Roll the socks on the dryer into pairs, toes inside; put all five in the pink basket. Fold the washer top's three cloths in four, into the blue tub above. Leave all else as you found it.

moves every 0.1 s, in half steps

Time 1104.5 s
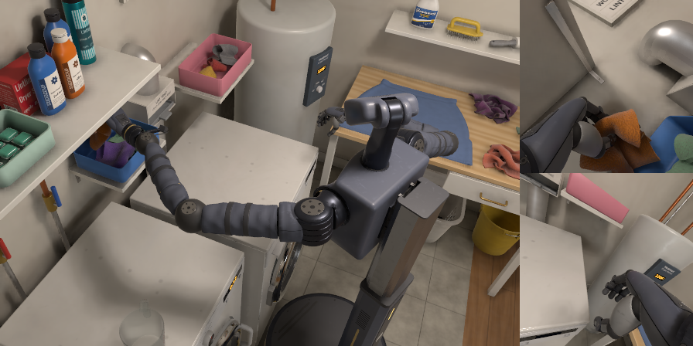C545 R584810624476597508441479578042t515519624i521575625m504575625r487576622l473578609e686782576 L385758559427555541535581453011t517465623i522438626m504440626r487445622l472444609e468757458

hold
hold
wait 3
L487508491498494504500e500498502
L479516484494488506500e501504508
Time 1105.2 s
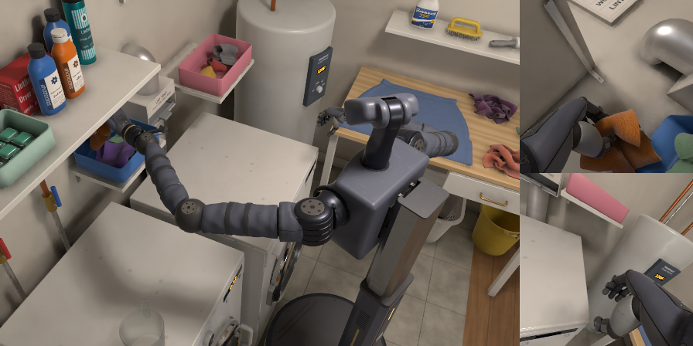C545 R584810624476597508441479578042t515519624i521575625m504575625r487576622l473578609e686782576 L384759558426555539535581453011t517465623i522438626m504440626r487445622l472444609e468756458

L485524491494490504500
L502532502494494500500
L523528506492492495500
L539522509489490489500
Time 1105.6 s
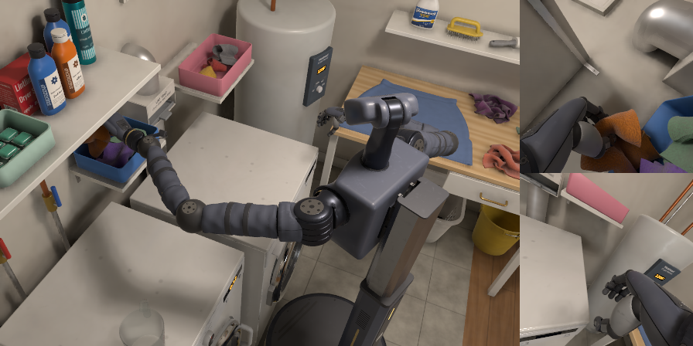C545 R584810624476597508441479578042t515519624i521575625m504575625r487576622l473578609e686781576 L384765558424557531538578451011t517465623i522438626m504440626r487445622l472444609e469758460

L547522511489490485500
L545522511489490483500
L527514506493492486500m500504498
Lt499490497
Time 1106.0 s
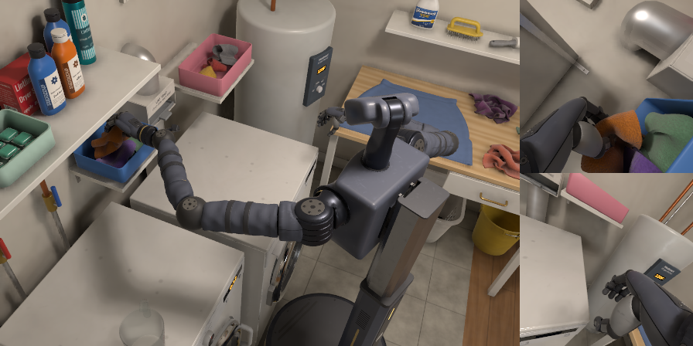C545 R585810624476597508441479578042t515519624i521575625m504575625r487576622l473578609e686781576 L393769559429567521550570449011t517466624i522439626m504440625r487445622l472444609e469757461

hold
hold
hold
hold
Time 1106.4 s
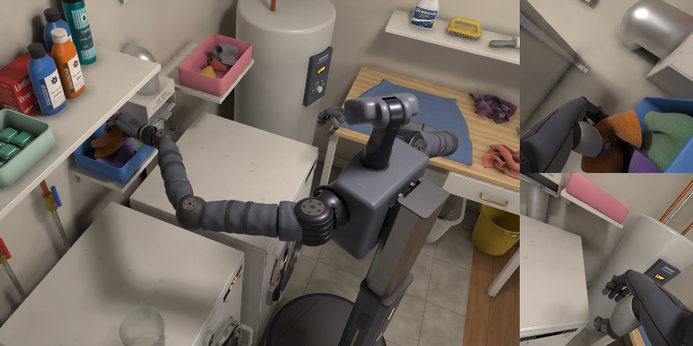C545 R584810624476597508441479578042t515519624i521575625m504575625r487576622l473578609e686781576 L393770559429567521551570449011t517466624i522439626m504441625r487445622l472444609e469756461

L502498502
hold
L500498500
hold
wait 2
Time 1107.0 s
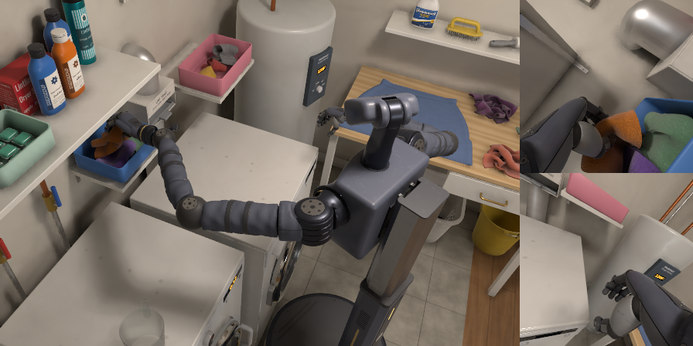C545 R584810624476597508441479578042t515519624i521575625m504575625r487576622l473578609e686781576 L393769559429567521551570449011t517466624i522439626m504441625r487445622l472444609e469756461

L516508501495494488500e499486508
L532516504490490477500e499480516
L534518503492490471500e501486516
L526522502496490468500i499507498e501488520
